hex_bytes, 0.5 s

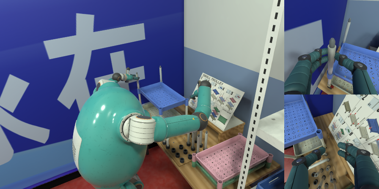R 323 739 1241, 1 73 68, 100 -5 3, 31, tips 0 -25 145, 12 24 147, -12 24 147. L -115 698 1603, 62 37 69, 75 0 -67, 11, tips 0 14 144, 12 -14 146, -12 -15 146. Base. Camera 1660, -5 48 88, 99 10 0

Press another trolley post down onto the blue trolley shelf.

800800800800800800C1A8008008008008008008008008008098067467F28137FFC5780091B83C8006FB82C80071882A800800800
